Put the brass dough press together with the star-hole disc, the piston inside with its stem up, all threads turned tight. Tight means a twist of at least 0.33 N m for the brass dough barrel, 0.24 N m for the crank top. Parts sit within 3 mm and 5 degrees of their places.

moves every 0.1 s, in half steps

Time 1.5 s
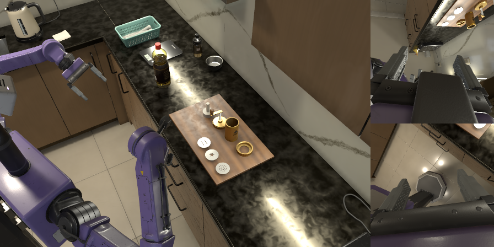C548 R463706403491587549594523475094e466719318 L400716493567563461568468566094e282698500

hold
B502500497
B507500487
B515500473
B523499459
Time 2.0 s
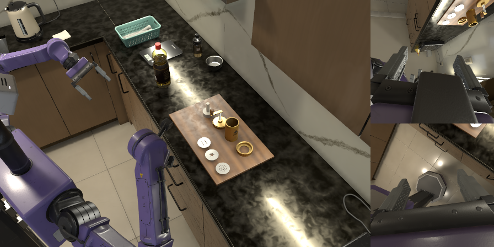C548 R465705400494587550593523471094e465719317 L406715493566563458571468563094e287699504

R507502500 L508502502 B530499447
B536498436
B541497428
L503500498 B545497421
B548497419
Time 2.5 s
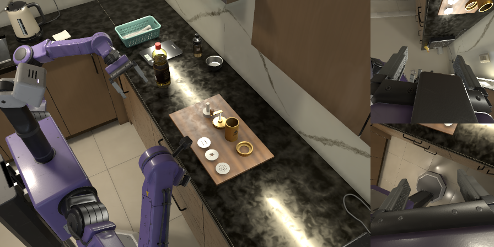C548 R479706386505587550584523450094e460720305 L444716490554563444584468545094e327698527

B549496417
B548496415
B546496419
B542497428
B538497435
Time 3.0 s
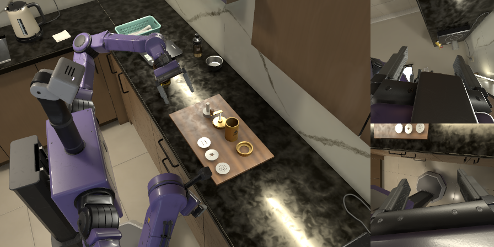C548 R491706365518587546567524429094e450720293 L486716475536563431593468520094e384698543

B533498444
B527498455
R498500501 B519499469
L497498502 B510499481
L492498503
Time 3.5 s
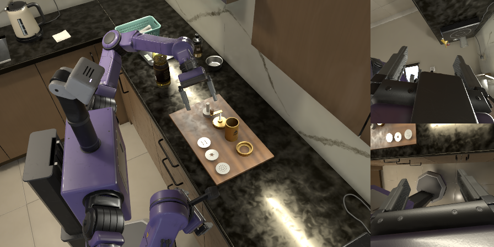C548 R495706356524587544558524422094e444720288 L503716465528563428595469509094e414698545

R495498503
R495498503
hold
hold
hold
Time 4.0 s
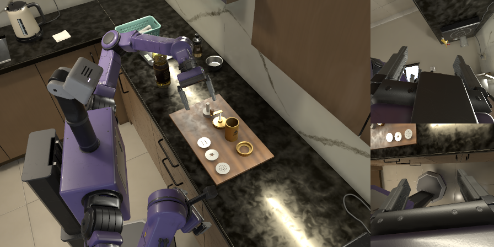C548 R494706356524587544558523422094e443720288 L502716466528563427594468509094e414699545

hold
hold
hold
hold
hold
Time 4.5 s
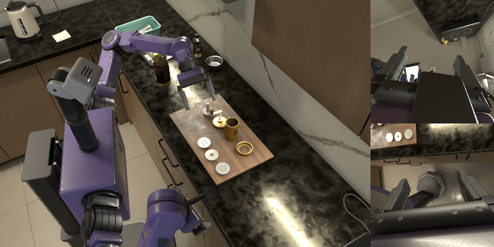C548 R494706356524587544558523422094e443720288 L502716465528563427594468509094e414698545

B500500500
L502508499502496503500
L509520499504490509500
L516540499507482517500
L524560496511472524500
L529580497514462532500e529482486
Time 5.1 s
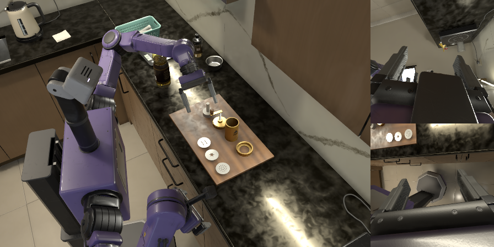C548 R494706356524587544558523422094e443720288 L503720465528567431596474514094e416697544

L535598498517454537500e537478480
L536612500518446538500e545478477
L537624502521438539500e548472471
L536630503522432536500e552470466
L532632505519430533500e554472462
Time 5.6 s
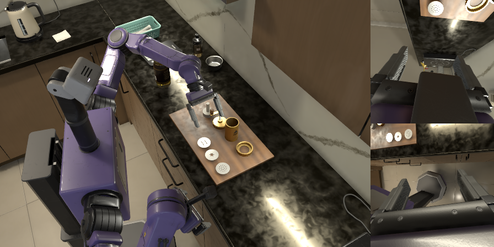C548 R494706356524587544558523422094e443720288 L510740465531581450589493544094e424692540

L526632507519428528500e557474459
L521628506516430523500e558476457
L516622506514432517500e557478455
L509612503511438512500
L506602501507444510500
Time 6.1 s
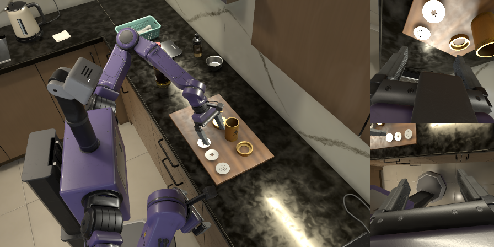C548 R494706356524587544558523422094e443720288 L514764466534590473563499578094e434688532

L500590500504450507500
L497578499502458506500
L496564498501466502500
L493550497499474503500
L495536496498482501500
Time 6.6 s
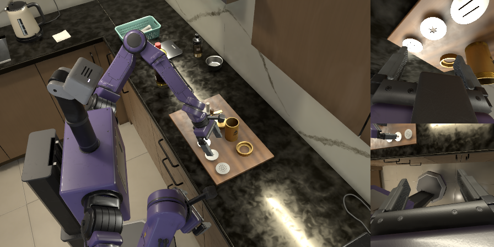C548 R494706356524587544558523422094e443720288 L514778466537592484540500592094e442686526

L496522498498488501500
hold
hold
hold
hold
hold
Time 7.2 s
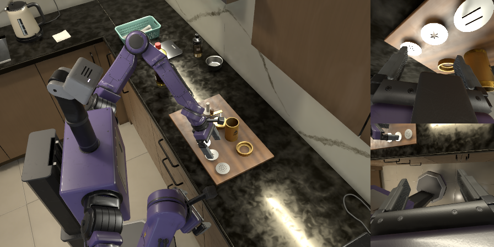C548 R494706356524587544558523422094e443720288 L514781465537592486535500594094e443687524

L497514499502500499476
L497532499
L497550499
L499560498
L500556500
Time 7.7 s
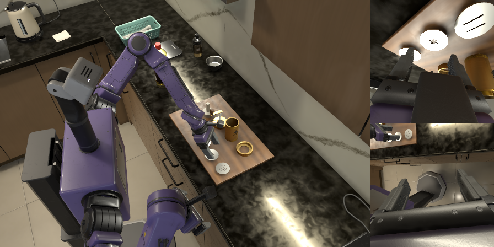C548 R494706356524587544558523422094e443720288 L513785465538592486535500594070e446688523

L500548500
L498530501
hold
hold
L500502500500500500485
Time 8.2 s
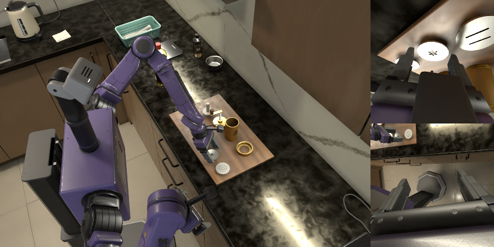C548 R494706356524587544558523422094e443720288 L513793465538592486535500594070e449690522

hold
L500500500
hold
L500498500
L500488500
L500474500
L500452500
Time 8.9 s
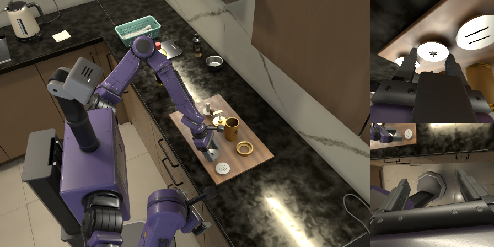C548 R494706356524587544558523422094e443720288 L513792465538592486535500594058e448690522

L500438500
L499446498
L499464498
hold
hold
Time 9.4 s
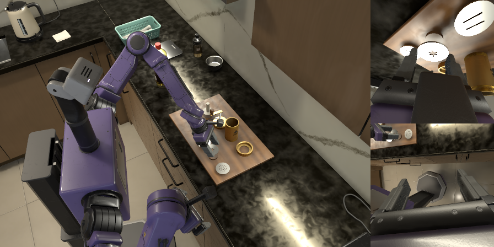C548 R494706356524587544558523422094e443720288 L513783465538592486535500594058e444687524

hold
hold
L521498506501478502500e516490477
L543498510501456504500e531490460
L578498515502436506500e549494441
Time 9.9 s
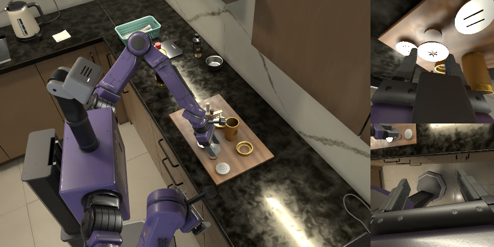C548 R494706356524587544558523422094e443719288 L516783466538592491525500597058e446686522

L602496519501428504500e560506431
L619496519501424502500
L621494520502424499500
L606494518499424496500
L585494515500426493500
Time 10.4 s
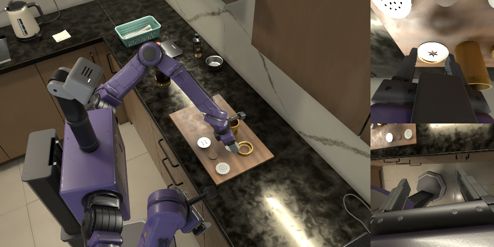C548 R494706356524587544558523422094e443720288 L537783470536593509477499597058e457689509

L554496509500444493500
hold
hold
L504498502
hold
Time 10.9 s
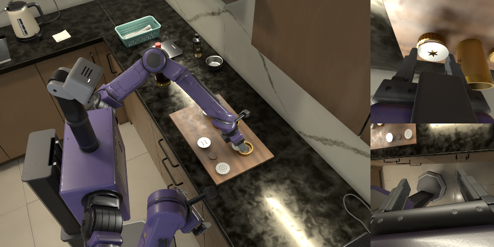C548 R494706356524587544558523422094e443720288 L542782471536592516459500591058e461690502

hold
L513510506
L527520511
L540532517
L545538520
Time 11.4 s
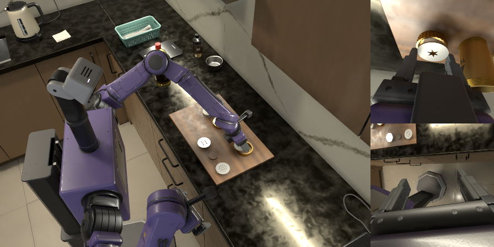C548 R494706356524587544558523422094e443720288 L545784472536592517459500591058e463693502

L536536514
L523528509
L509518503
L503508501500500500508
hold
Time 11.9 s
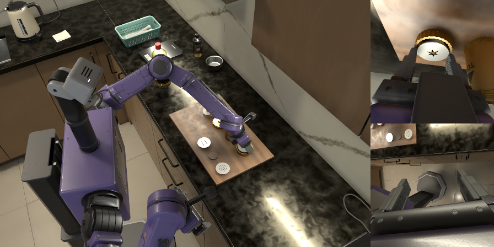C548 R494706356524587544558523422094e443720288 L549789474536592517459500591060e466698501

L500498500
hold
hold
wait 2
L498478501492476496500
L498452501480450492500
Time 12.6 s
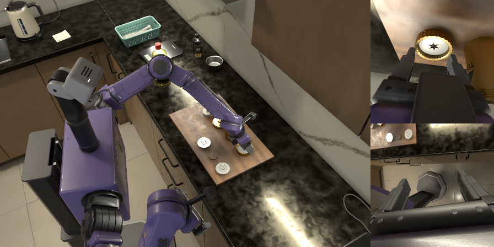C548 R494706356524587544558523422094e443720288 L549789474536592517457500591066e466698501

L500414500467416486500e478458503
L498388501457392486500
L493378507451376492500
L482384517448366501500
L467406537446362509500
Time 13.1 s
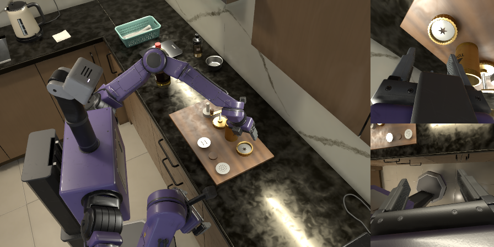C548 R494706356524587544558523422094e443720288 L548771475532593515413522544066e461690503

L452430558450360514514
L437460583455358518500
L431486594460358522500e465490552
L437512585466356525500
L448526563472362526500
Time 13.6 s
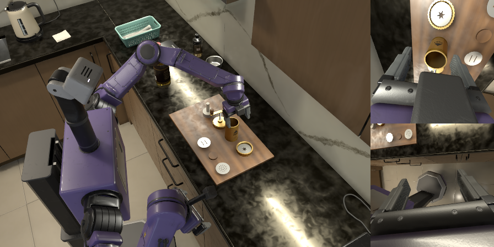C548 R494706356524587544558523422094e443720288 L538763488512599506412513454080e455687511

L468526538481396522500
L483518518490436514500
L493508507
L497504502499490503500
hold
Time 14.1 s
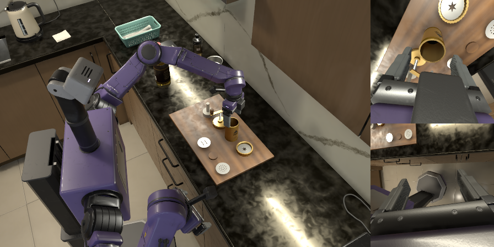C548 R494706356524587544558523422094e443720288 L534766492501600500442501419080e455689512

hold
L500520500
L500540500498500501500
L500564500
L501576502
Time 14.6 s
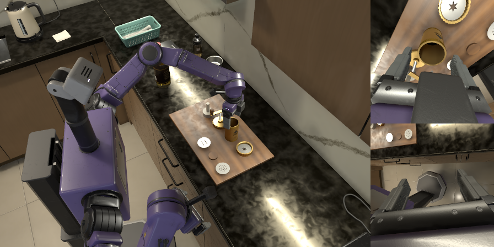C548 R494706356524587544558523422094e443720288 L534770492500600500442500419080e457691513

L500574500
L500560500
L500540500
hold
hold
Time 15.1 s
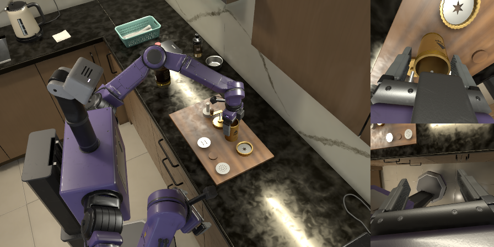C548 R494706356524587544558523422094e443720288 L534781492500600500442500419080e459696513

L500502500500500500472
hold
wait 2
L500496500
L500486500
L500470500500500500490
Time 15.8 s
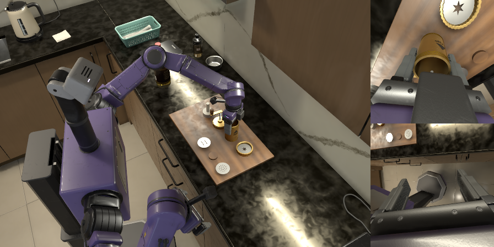C548 R494706356524587544558523422094e443720288 L534781492500600500442500419060e459696513

L500442500
L500422500
L497428499
hold
hold
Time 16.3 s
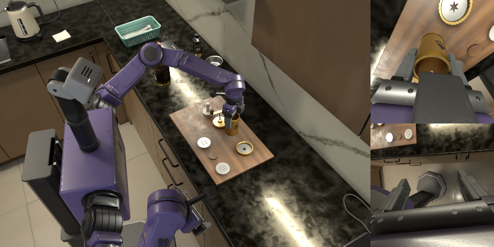C548 R494706356524587544558523422094e443720288 L534771493500600500442500419060e457691513

L500490500
hold
hold
hold
hold
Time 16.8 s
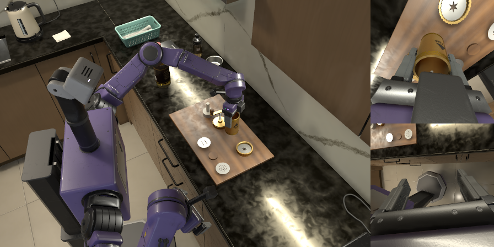C548 R494706356524587544558523422094e443720288 L534770492500600500442500419060e456691513

L511496483500488500500
L522496464500474500500
L537494437500462500500
L550494416500456500500
L555498406502456499500
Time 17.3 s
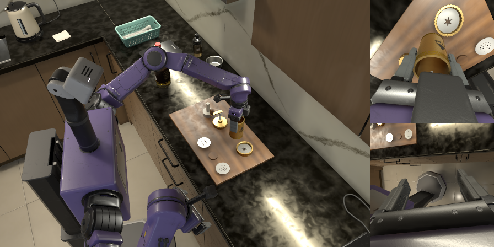C548 R494706356524587544558523422094e443720288 L540769484499600500457500410060e461692507

L554504408500456500500
L543514428502458499500
L529520450499462498500
L516518473499474498500
hold
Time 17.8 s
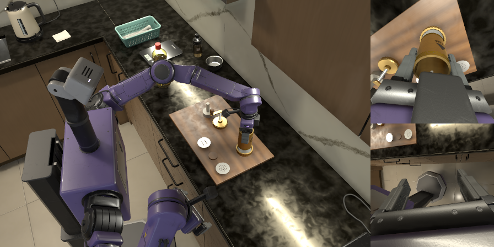C548 R494706356524587544558523422094e443720288 L547772473500600500480500402060e468698495

hold
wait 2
L499498498
L497502499
L497506499502500499500
L498510501
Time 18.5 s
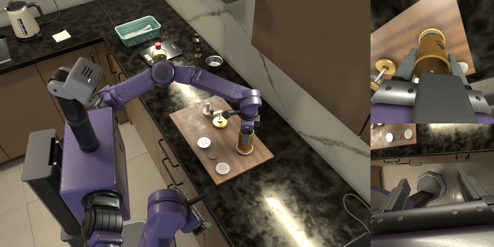C548 R494706356524587544558523422094e443720288 L547773472500600500481500402060e468699495

L498512501
L498512501
L498512501
L498512501
L500512500
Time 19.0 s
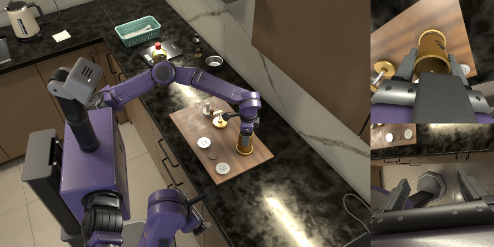C548 R494706356524587544558523422094e443720288 L547776473500600501481501402060e469700495

L499514498
L499512498
L497510499
hold
L500496500
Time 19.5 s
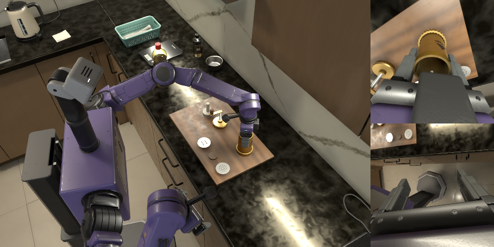C548 R494706356524587544558523422094e443720288 L547778473500600500481500402060e469701496

hold
hold
hold
hold
hold
R513512516498496497500 L497500499500546500500
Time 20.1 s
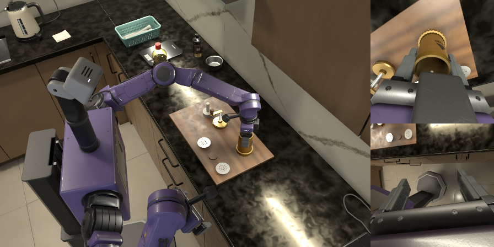C548 R494706356524587544558523422094e443720288 L547778473500600500481500402060e469701495

R529526533496492491500 L497502499500592500500
R553548561492486484500 L497502499501634502500
R571564585492480477500 L498504501501654502500
R584580608492476474500 L499502503501660502500
R591590622496472472500 L499502503500664500500
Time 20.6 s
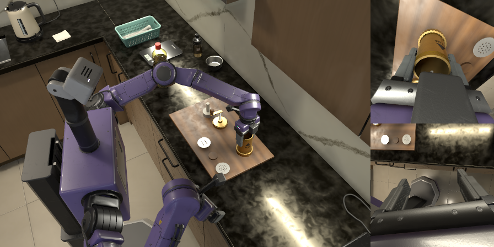C548 R505715368529586542567513427094e447717289 L547778472500600500415500448059e469703497

R592596631498468472500 L499502503500664500500
R590600635503466472500 L499502503500664500500
R585604638507466474500 L501502502500666500500
R582606640511466473500 L501502502500666500500
R576606642515466476500 L500502500500666500500
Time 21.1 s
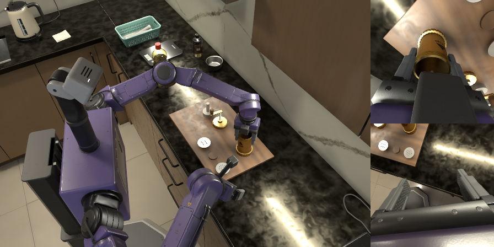C548 R519732390533581549581502441094e458712295 L547778473500600500407500538059e469704499

R571608643518466476500 L500502500500664500500e501502502
R565610644523468477500 L500502500500664500500
R562610646527470479500e592530569 L500502500501664502500
R556612648533472481500 L500502500501666502500
R551610649537474483500 L500502500501666502500
